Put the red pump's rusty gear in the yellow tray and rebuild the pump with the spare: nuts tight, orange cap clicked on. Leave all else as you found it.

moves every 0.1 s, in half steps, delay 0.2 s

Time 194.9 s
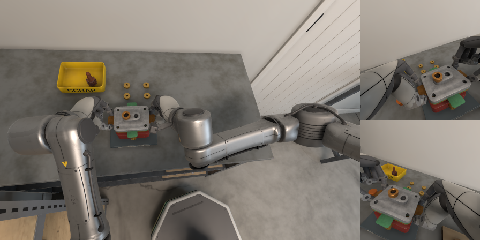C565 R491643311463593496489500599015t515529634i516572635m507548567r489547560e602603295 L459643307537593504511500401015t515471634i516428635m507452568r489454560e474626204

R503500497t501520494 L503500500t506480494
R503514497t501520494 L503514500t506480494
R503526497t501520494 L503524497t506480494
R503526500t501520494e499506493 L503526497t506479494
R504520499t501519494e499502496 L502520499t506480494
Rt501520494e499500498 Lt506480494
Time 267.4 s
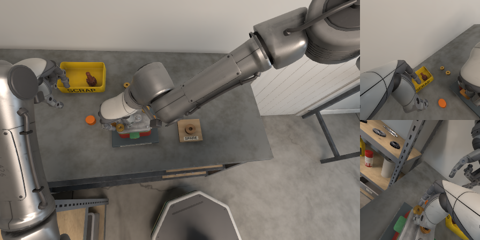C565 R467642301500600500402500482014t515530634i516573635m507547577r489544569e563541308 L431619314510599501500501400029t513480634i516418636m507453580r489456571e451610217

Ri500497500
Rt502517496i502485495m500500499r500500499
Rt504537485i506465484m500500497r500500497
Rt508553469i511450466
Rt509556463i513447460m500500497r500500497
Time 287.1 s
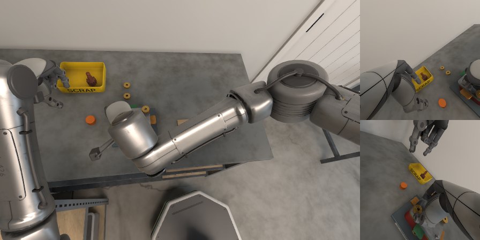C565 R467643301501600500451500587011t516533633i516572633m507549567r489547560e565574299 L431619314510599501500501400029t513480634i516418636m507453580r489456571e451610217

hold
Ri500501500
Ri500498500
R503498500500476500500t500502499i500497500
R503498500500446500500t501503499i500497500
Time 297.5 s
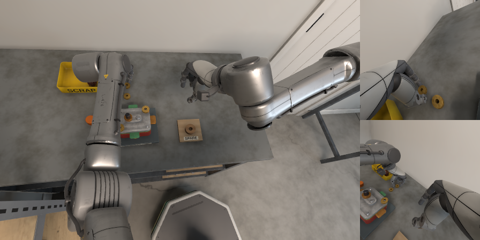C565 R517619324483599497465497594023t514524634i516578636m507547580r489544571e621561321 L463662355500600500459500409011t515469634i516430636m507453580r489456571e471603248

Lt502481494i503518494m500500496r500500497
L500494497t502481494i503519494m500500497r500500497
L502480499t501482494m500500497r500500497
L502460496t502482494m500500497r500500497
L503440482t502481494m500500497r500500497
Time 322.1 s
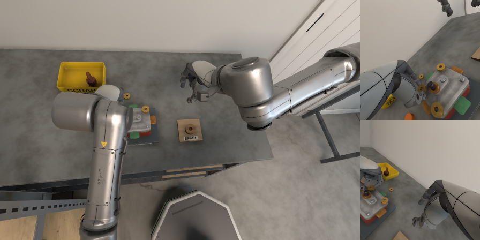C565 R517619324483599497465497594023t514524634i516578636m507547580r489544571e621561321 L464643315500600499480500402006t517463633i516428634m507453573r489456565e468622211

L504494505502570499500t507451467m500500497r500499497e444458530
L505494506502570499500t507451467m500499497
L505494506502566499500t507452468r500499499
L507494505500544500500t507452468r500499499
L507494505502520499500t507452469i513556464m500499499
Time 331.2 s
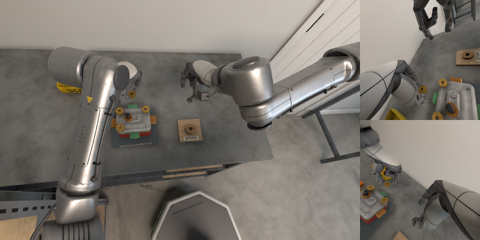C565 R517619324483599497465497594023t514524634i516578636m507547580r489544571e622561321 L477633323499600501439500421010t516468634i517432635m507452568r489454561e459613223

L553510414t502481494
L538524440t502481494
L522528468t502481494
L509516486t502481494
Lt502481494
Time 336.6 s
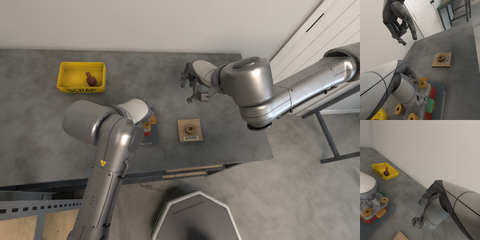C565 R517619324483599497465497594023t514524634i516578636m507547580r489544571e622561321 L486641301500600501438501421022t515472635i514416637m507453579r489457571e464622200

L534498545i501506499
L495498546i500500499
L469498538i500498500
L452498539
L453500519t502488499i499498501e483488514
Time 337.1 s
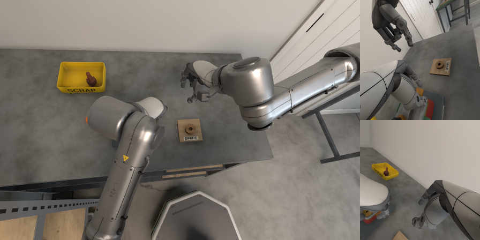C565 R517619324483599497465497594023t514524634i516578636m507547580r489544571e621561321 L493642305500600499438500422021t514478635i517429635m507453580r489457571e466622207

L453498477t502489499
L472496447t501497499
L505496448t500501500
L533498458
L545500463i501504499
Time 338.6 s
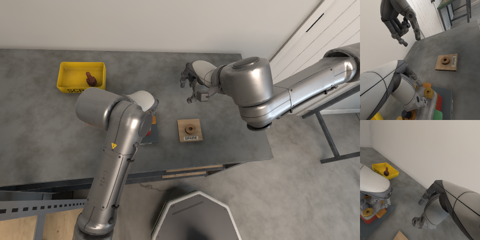C565 R517619325483599497465497594023t514524634i516578636m507547580r489544571e621561321 L485642310500600500438500421017t515472634i517426636m507453580r489457571e462619208

L535496459
L547500462t500502500i501503499
L551500482i502512498
L551500519i502513498e532508536
L534498545
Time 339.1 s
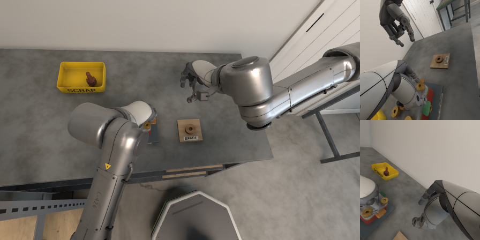C565 R517619325483599497465497594023t514524634i516578636m507547580r489544571e621561321 L488642299500600500439500421020t515472634i515420636m507453580r489457571e464622200

L498500547i500500501
L469500538
L455498539i499498500
L453498519t502488499
L452498475t502488499
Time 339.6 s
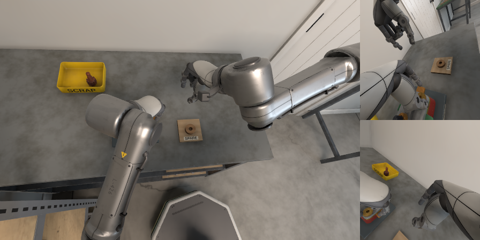C565 R517619324483599497465497594023t514524634i516578636m507547580r489544571e621561321 L490642308500600499439500421026t513482635i517427636m507453580r489457571e465620210

L470496447t501496499
L505496448t500501500
L535498459
L548500464i501503500e524516479
L534502481i502512499e520512496
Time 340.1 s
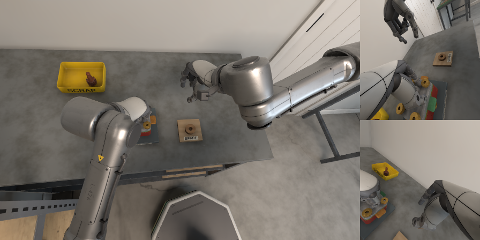C565 R517619324483599497465497594023t514524634i516578636m507547580r489544571e622561321 L483642303500600501439501421019t515471634i515419636m507453580r489457571e462621202

L510502521i502514499
L496500538i501509499
L492500528i501506499
hold
Li500502499
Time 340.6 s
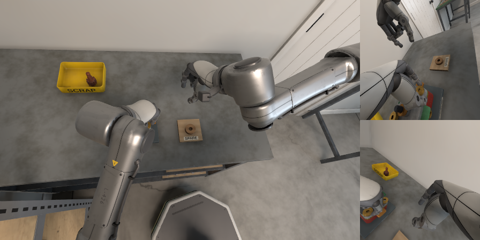C565 R517619324483599497465497594023t514524634i516578636m507547580r489544571e621561321 L488642303500600500438500421016t515472634i517428635m507453580r489457571e464622204

Li499500500
hold
Li500499500
L490498504
L470496508i500499500
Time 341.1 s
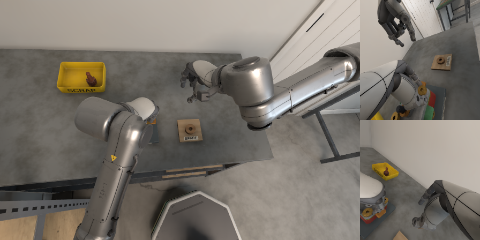C565 R517619324483599497465497594023t514524634i516578636m507547580r489544571e621561321 L488642305500600500438500421015t515472634i516429635m507453580r489457571e464621205

L469494498i500498500
L495496473
L523498456
L541500456i500502500
L547500475i502511499
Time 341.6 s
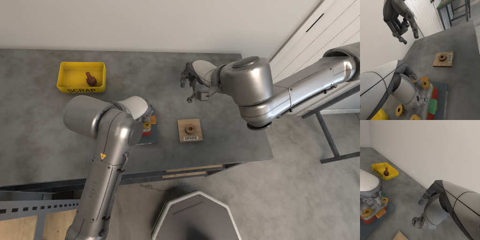C565 R517619325483599497465497594023t514524634i516578636m507547580r489544571e621561321 L484642303500600500439500421020t515472634i515420636m507453580r489457571e462621202

L546498510i502514499
L530498540e521500551
L502500554i500501500
L477500549i499498500
L462496541
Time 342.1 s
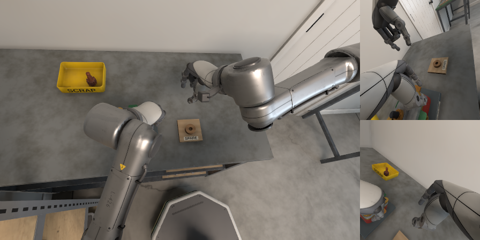C565 R517619324483599497465497594023t514524634i516578636m507547580r489544571e621561321 L493642304500600500438500421016t515473634i517429635m507453580r489457571e467622207

L459498520t502487499
L460498484t502488498
L476498454t501496499
L500496442t500501500
L525498446
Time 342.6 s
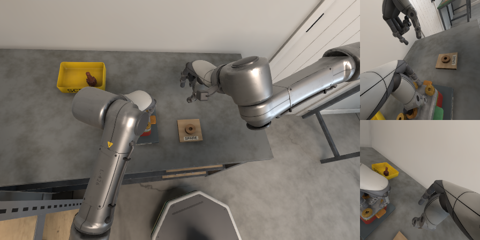C565 R517619325483599497465497594023t514524634i516578636m507547580r489544571e621561321 L483642308500600500438500421014t515470634i516427635m507453580r489457571e462620206

L540500457e522516473
L545502479i502512499
L543500513t500501500i503514498
L529498539i501506499
L502498551i500501500
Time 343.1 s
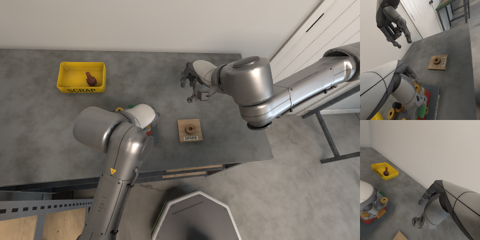C565 R517619324483599497465497594023t514524634i516578636m507547580r489544571e621561321 L490642299500600500438500421017t515472634i516425635m507453580r489457571e466623202

L478500548i499498501
L462498541
L457498521t502488499
L460498484t502488499
L476496454t501496500e490504461
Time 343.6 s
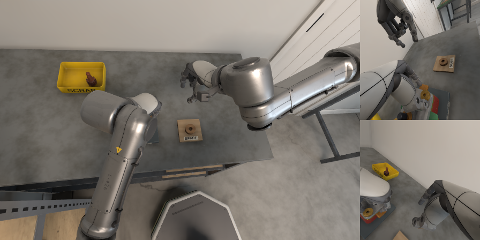C565 R517619324483599497465497594023t514524634i516578636m507547580r489544571e621561321 L487642310500600499438500421021t514477634i516427636m507453580r489457571e463619210

L501496443t500501500
L523498448
L540500457
L547502478i502512498
L545500512i502514498
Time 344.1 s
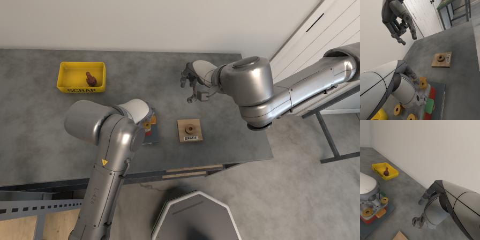C565 R517619324483599497465497594023t514524634i516578636m507547580r489544571e622561321 L486642301500600501439501421022t515472634i514415637m507453580r489457571e464622200

L529498539i501505499
L501498552i500500501
L478500548
L462498541i500498501
L459498520t502488499i500499500e486490517
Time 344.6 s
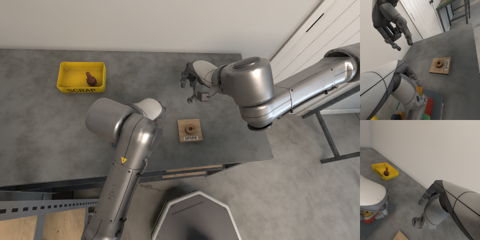C565 R517619324483599497465497594023t514524634i516578636m507547580r489544571e621561321 L492642306500600499438499421025t513481635i517427636m507453580r489457571e465621208

L460498484t502489499
L476498454t501497500
L501496443t500501500
L523498448
L540500457i500503499
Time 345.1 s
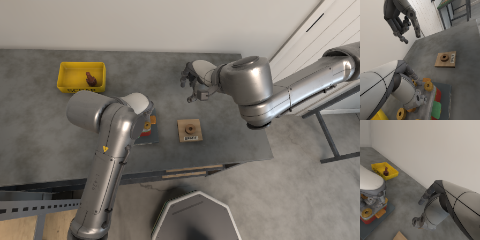C565 R517619325483599497465497594023t514524634i516578636m507547580r489544571e621561321 L483642307500600500438500421015t515470634i517426636m507453580r489457571e462620206

L547502478i502512498
L545500512i502514498
L529498539i501506499
L501498552i500500501
L478500548e497486545
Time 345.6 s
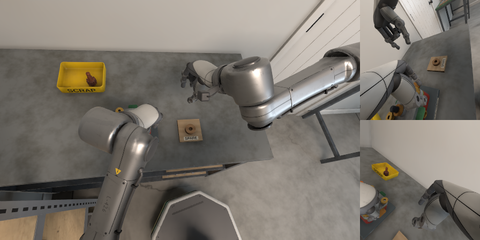C565 R517619324483599497465497594023t514524634i516578636m507547580r489544571e621561321 L492642301500600500438500421016t515472634i517428635m507453580r489457571e466623204

L462498541
L460498521t502488499
L460498484t502488499
L475496456t501496500
L498496443t500501500
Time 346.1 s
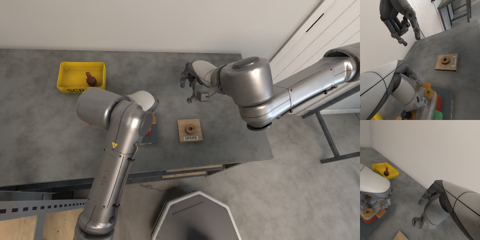C565 R517619325483599497465497594023t514524634i516578636m507547580r489544571e621561321 L485643310500600499438500421017t515472634i517426636m507453580r489457571e463620209

L525498446
L541500456
L537502481t500501500i502512498
L511500522i502514497
L494500539i501508498e503494546
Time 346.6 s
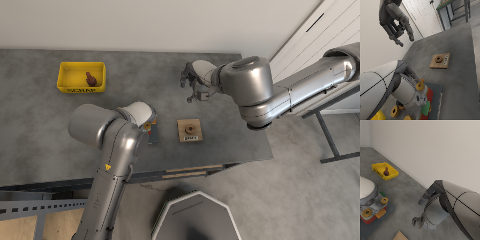C565 R517619325483599497465497594023t514524634i516578636m507547580r489544571e622561321 L488642299500600500438500421020t515472634i516420637m507453580r489457571e464622200

L492500528i500505499
hold
Li500501500
hold
Li500499500
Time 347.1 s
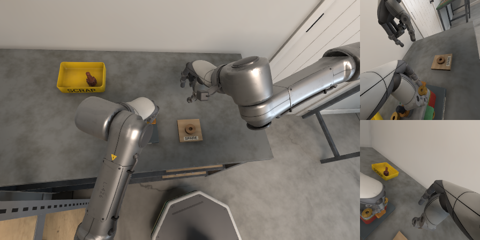C565 R517619325483599497465497594023t514524634i516578636m507547580r489544571e621561321 L488643305500600500438500421015t515472634i517430634m507453580r489457571e464621205

hold
Li499499500
Li499498501
hold
L497498500
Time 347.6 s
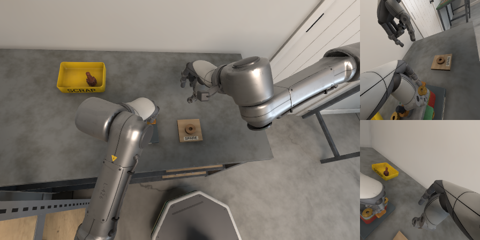C565 R517619324483599497465497594023t514524634i516578636m507547580r489544571e621561321 L488642305500600500438500421016t515472634i516428635m507453580r489457571e465621205

L480498504i500499500
L464496507
L478496487
L508496464
L534498454
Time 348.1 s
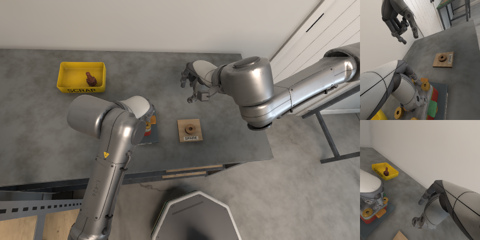C565 R517619324483599497465497594023t514524634i516578636m507547580r489544571e621561321 L483642305500600500438500421017t515472634i516426635m507453580r489457571e462620205

L547500462i502506499
L549500492i503514499
L539498527i502512498
L514498549i500503500e513496555
L488500553i499499500
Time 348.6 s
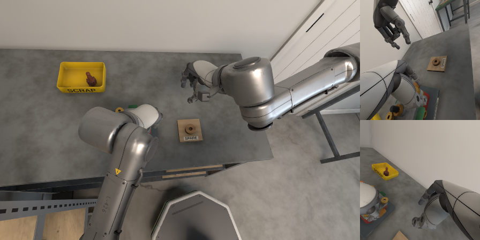C565 R517618324483599497465496594023t514524634i516578636m507547580r489544571e621561321 L492642301500600500438500421016t515472634i517428635m507453580r489457571e466623203

L470500545i499497501
L461498534t501490499
L460498503t502487499
L464496468t502492499
L487494448t500499500
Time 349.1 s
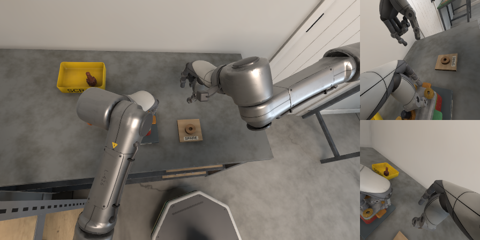C565 R517619325483599497465497594023t514524634i516578636m507547580r489544571e621561321 L485643310500600499438500421017t515472634i517426636m507453580r489457571e463620210

L511498443t500502500
L533500453
L545500463
L547500493i503514498e528512510
L539498527i502512498
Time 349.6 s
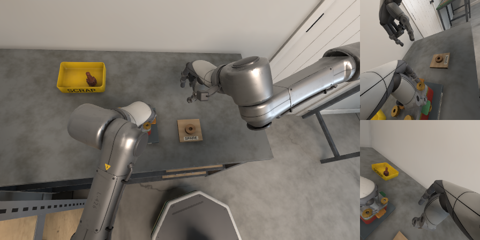C565 R517619325483599497465497594023t514524634i516578636m507547580r489544571e622561321 L488642299500600500439500421020t515472634i516419637m507453580r489457571e464622200

L516500549i500503499
L489500552i499499500
L469498543
L459496535t502491499
L459498504t502487499
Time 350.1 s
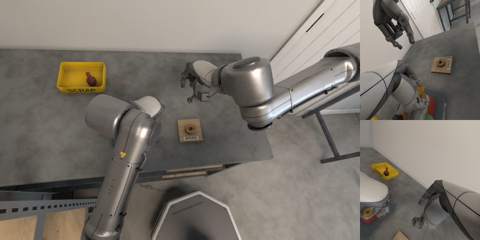C565 R517619324483599497465497594023t514524634i516578636m507547580r489544571e621561321 L491642307500600499439499421026t513483635i517428635m507453580r489457571e467622207

L464498468i500499500
L485494447t500499500
L511496443t500502500
L533498453e518516469
L546502465
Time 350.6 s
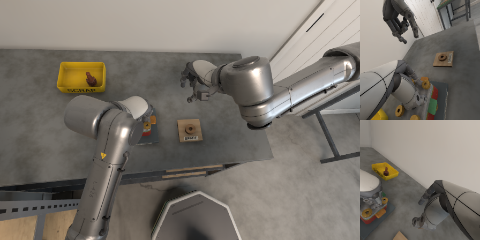C565 R517619324483599497465497594023t514524634i516578636m507547580r489544571e622561321 L484642303500600501439500421019t515471634i515420636m507453580r489457571e462620203

L550502494i503515499
L541498526i502512499
L515498548i500503500
L488500553i499499500
L469500543i499497500
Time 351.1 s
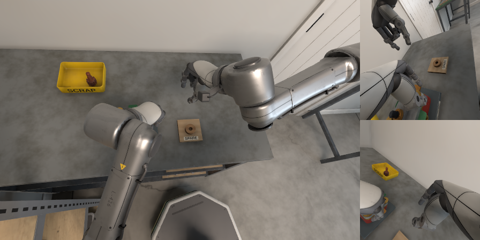C565 R517619324483599497465497594023t514524634i516578636m507547580r489544571e621561321 L493642304500600500438500421015t515473634i517429635m507453580r489457571e467622206

L459496535t502491499
L460498503t502487499
L465498469
L485496447t500499500e494506457
L511496443t500502500e509514458
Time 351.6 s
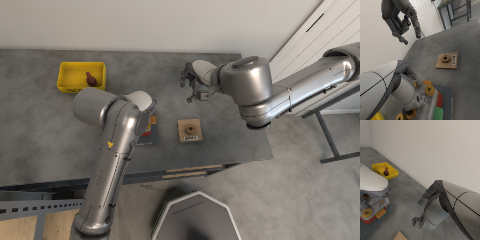C565 R517619325483599497465497594023t514524634i516578636m507547580r489544571e621561321 L484643308500600500438500421015t515471634i516426635m507453580r489457571e462620207

L533498453
L546500465i502508499
L547500493i503515499
L539498527i501511499
L515500548500496500500i500502500
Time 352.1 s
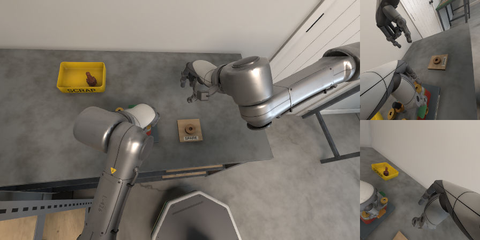C565 R517619324483599497465497594023t514524634i516578636m507547580r489544571e621561321 L490642299500600500438500421017t515472634i517426635m507453580r489457571e466623200

L488500553500490500500i499498500
L463500543500480500500
L455496531501472502500t502491499
L480498496503466500500t502488499
L508498461501466502500e545528458
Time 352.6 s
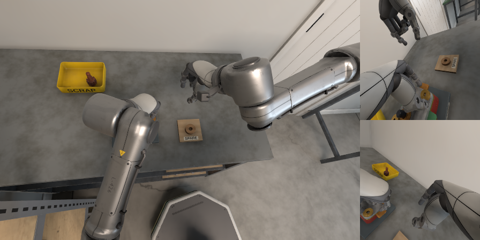C565 R517619324483599497465497594023t514524634i516578636m507547580r489544571e621561321 L487643310500600499449499414020t514476634i516427635m507453580r489457571e467622209

L517498459501476502500t500499500
hold
hold
Lt500501500
hold
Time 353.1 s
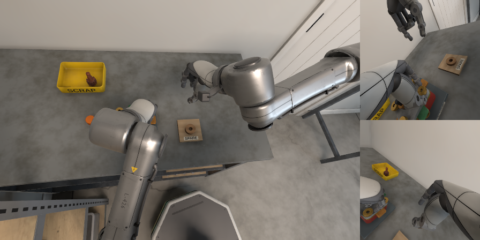C565 R517619324483599497465497594023t514524634i516578636m507547580r489544571e621561321 L488642304500600500464500407016t515472634i516427635m507453580r489457571e474626202

hold
hold
hold
hold
Lt500497500i500502500
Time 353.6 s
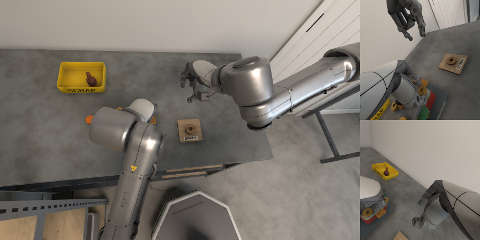C565 R517619324483599497465497594023t514524634i516578636m507547580r489544571e621561321 L488643305500600500464500407016t515472634i516427635m507453580r489457571e474626202

Lt500496500i500506500
Li500504500
Lt500499500i500504500
Lt501490498i502509498
Lt504467487i506532486m500500497r500500498
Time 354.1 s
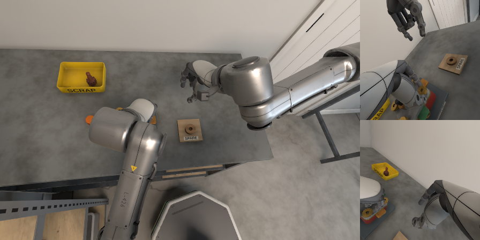C565 R517619324483599497465497594023t514524634i516578636m507547580r489544571e621561321 L488643305500600500464500407011t515469634i517431635m507453580r489457571e474626202

Lt508449471i511548469r500500497
Lt509445464i512552462m500500496r500500497
Lt509445464i513552462m500500497r500500497
Lt509447465m500500497r500500497
L504496502500516500500t508449467i513555462m500500497r500500497
L504496505500542500500t507451468m500500497r500499497
L504496505500560500500t507451468m500500497r500499497
